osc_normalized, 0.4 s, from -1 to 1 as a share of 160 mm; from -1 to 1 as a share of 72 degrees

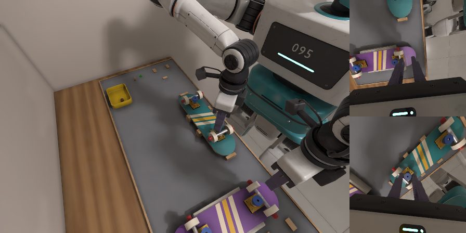R 310 -57 102, 0 0 -100, -86 -51 0, 29. L 343 172 143, 0 -1 -100, -99 15 0, 23. Base. Camera 621 144 588, -33 -51 -79, -82 57 -2

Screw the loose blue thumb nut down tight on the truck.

[0.001, -0.001, -0.045, -0.004, 0.002, 0.681, 0.55, 0.000, 0.000, 0.000, 0.000, 0.000, 0.000, 0.64, 0.000, 0.000, 0.000]
